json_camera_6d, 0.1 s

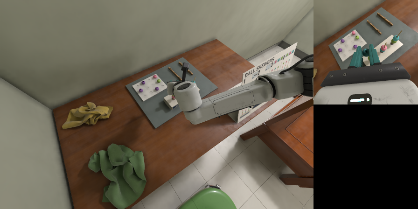R 87 -104 618, -6 -34 94, 100 -6 4, 23. Base. Head -30 60. Camera 668, 0 -50 -87
{"arm": {"position": [0.087, -0.104, 0.618], "rotation": [-0.047, -0.938, -0.343, 0.997, -0.064, 0.039], "gripper": 0.023}, "base": [0.000, 0.000, 0.000], "head": [-0.525, 1.047]}

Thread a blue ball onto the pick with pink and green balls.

{"arm": {"position": [0.096, -0.101, 0.616], "rotation": [-0.048, -0.938, -0.342, 0.997, -0.064, 0.036], "gripper": 0.021}, "base": [0.000, 0.000, 0.000], "head": [-0.525, 1.047]}
